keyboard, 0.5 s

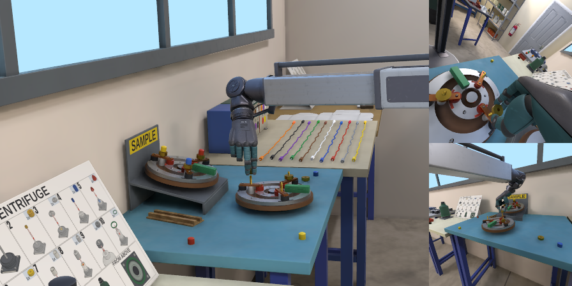R 81 418 1606, 1 100 0, -1 0 -100, 16, tips 15 31 122, 24 62 123, 6 62 123, -8 29 64, -17 31 56. Base. Camera 1369, -1 21 98, 100 4 0

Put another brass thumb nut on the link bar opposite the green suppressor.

> a1 f6 x14
